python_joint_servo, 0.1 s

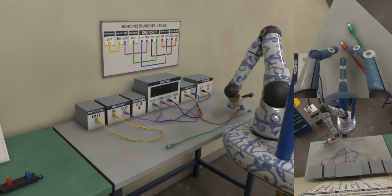R joints 56 45 33 134 52 -68 157, 397 -333 903, 22 -78 -58, -17 55 -81, 29, tips 0 -23 147, 19 11 147, -20 11 147. Torso joints 568. Base. Camera -330 1025 1435, 72 -61 -33, -64 -77 2
arm.servo_j([0.981, 0.791, 0.572, 2.347, 0.909, -1.184, 2.745])
arm.gripper.move(0.029)
arm.move_thumb(0.000, -0.023, 0.147)
arm.move_index(0.019, 0.011, 0.147)
arm.move_middle(-0.020, 0.011, 0.147)
torso.move(0.568)
base.move(0.000, 0.000, 0.000)

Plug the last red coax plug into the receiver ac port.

arm.servo_j([0.997, 0.800, 0.585, 2.329, 0.916, -1.186, 2.726])
arm.move_thumb(0.000, -0.022, 0.146)
arm.move_index(0.020, 0.011, 0.147)
